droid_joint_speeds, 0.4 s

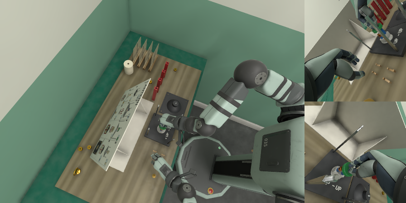R joints 117 -7 50 97 58 13 22, 517 2 115, 1 0 -100, 99 -17 1, 1, tips 13 31 105, 20 43 106, 6 45 105, -8 35 48. L joints 124 39 11 126 -20 35 -70, 486 172 109, 28 -13 -95, -86 41 -31, 30, tips 12 -18 105, 20 -60 106, 6 -60 106, -8 -34 55. Torso joints 728. Base. Camera 562 222 880, 7 -38 -92, -92 -37 8

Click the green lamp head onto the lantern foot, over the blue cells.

[-0.01, 0.05, -0.01, 0.05, -0.05, 0.06, 0.02, 1.00, 0.000, 0.000, 0.000, 0.000, 0.000, 0.000, 0.000, 0.000, 0.000, 0.000, 0.000, 0.000, 0.00, 0.00, 0.00, 0.00, 0.00, 0.00, 0.00, 0.63, 0.000, 0.000, 0.000, 0.000, 0.000, 0.000, 0.000, 0.000, 0.000, 0.000, 0.000, 0.000, 0.000, 0.000, 0.000, 0.000]
